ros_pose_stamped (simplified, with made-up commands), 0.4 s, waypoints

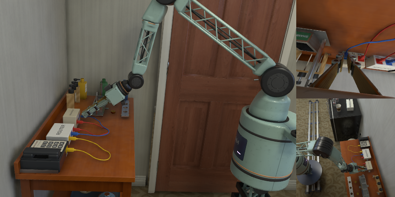R 936 -241 54, 78 0 -63, 0 100 0, 14. Camera 716 1161 652, -8 -94 -33, -100 6 8
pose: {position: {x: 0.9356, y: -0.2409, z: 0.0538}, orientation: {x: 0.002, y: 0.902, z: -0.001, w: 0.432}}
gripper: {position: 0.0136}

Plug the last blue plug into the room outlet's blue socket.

pose: {position: {x: 0.9462, y: -0.2412, z: 0.0539}, orientation: {x: 0.002, y: 0.901, z: -0.001, w: 0.433}}
gripper: {position: 0.0000}
